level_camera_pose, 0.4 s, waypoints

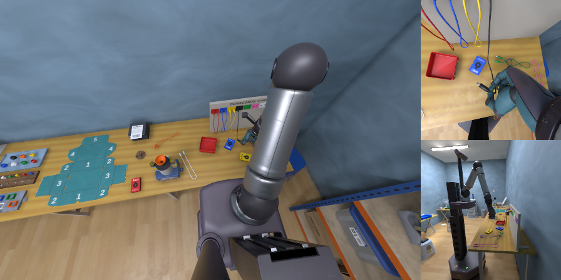R 189 723 409, -46 80 -39, 34 56 75, 0, tips 18 39 107, 19 52 108, 6 45 62, -10 44 56, -22 42 51. Base. Camera 902, 0 86 51, 100 0 0
R547681352454580461534556575000t500500500i500500500m500500500r500500500l500500500 B500500500

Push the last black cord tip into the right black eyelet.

R554671364438577489568561541000t502516490i503486490
